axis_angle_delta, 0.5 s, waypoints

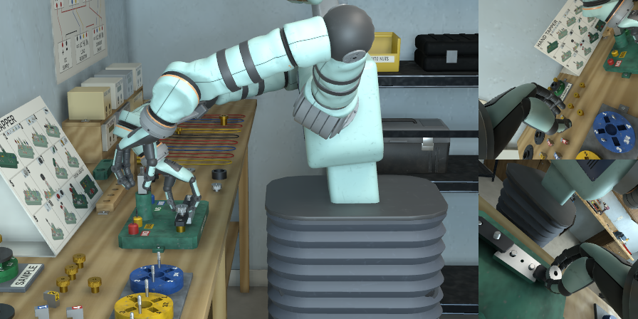R 362 148 70, 1 0 -100, -99 13 -1, 21, tips 13 22 104, 20 56 105, 5 56 105. L 397 453 216, 0 0 -100, -94 34 0, 19, tips 13 -23 105, 20 -55 105, 5 -55 105. Base. Camera 133 1800 617, 6 -96 -26, -100 -6 -1

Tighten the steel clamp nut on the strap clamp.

right position: 0.0 -0.1 0.0; rotation: 0.00 0.00 -1.00 61.7; gripper: 0.6; thumb: 0.0 1.2 -0.3; index: -0.1 -0.6 -0.1; middle: 0.0 -0.6 -0.2
left position: 0.0 -0.1 0.1; gripper: 1.9; thumb: 0.0 0.0 0.0; middle: 0.0 -0.1 0.0
base: 0.0 0.0 0.0
